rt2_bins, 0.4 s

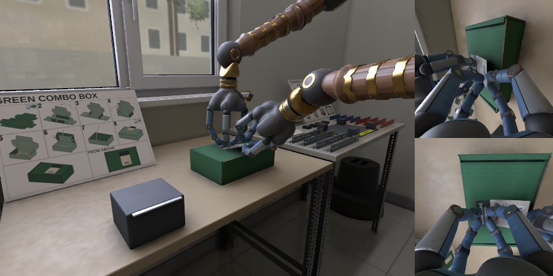R 621 62 853, 4 0 -100, -70 71 -3, 20, tips 0 -20 179, 21 -1 178, -1 20 178, -21 1 179. L 526 61 868, 79 -3 -62, -46 -70 -55, 12, tips 0 19 173, 12 0 170, 0 -13 170, -22 0 171. Base. Camera 57 583 1067, 76 -59 -26, -62 -79 -1

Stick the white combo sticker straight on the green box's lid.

0 128 128 128 128 128 128 214 128 128 128 129 129 128 128 129 129 127 127 128 118 128 129 128 128 128 200 128 139 133 145 128 137 128 110 137 117 128 136 128 128 128
